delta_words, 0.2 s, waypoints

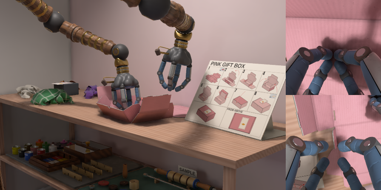R 130 224 1729, -19 98 3, 29 2 96, 34, tips 0 -27 178, 26 0 178, 0 26 178, -26 0 178. L -66 350 1805, 15 97 -21, -97 18 16, 12, tips 0 15 178, 16 0 179, 0 -16 179, -17 0 178. Base. Camera 373, 0 15 99, 100 0 0

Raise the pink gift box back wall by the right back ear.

R right 5 down 26 away 12 tipnear 3 ccw 6 tipright 4 open 4t500499501i503500501m500503501r497500501 L left 1 down 18 away 1 tipaway 0 open 17t500516507i501500500m500499500r464494511 B500500500
